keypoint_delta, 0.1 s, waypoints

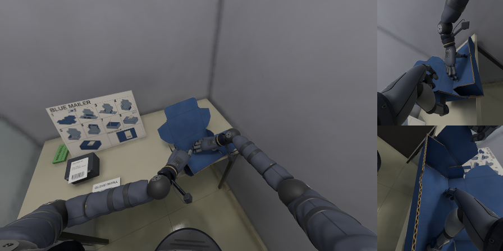R 103 697 445, -3 96 28, -100 -2 -7, 96, tips 15 -26 115, 21 120 115, 4 120 117, -13 120 113, -28 116 94. L -25 581 322, -1 86 51, -57 41 -71, 31, tips 16 -15 107, 16 -79 108, 6 -43 74, -10 -40 66, -21 -39 59. Base. Camera 703, 0 73 69, 100 0 0

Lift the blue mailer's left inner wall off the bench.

R500505500502500499502501499t502501500i501497501m500500500r500500500l499502498 L568494535440492476449510488t499500501i500500500m500500499r500500500l500500500 B499500500
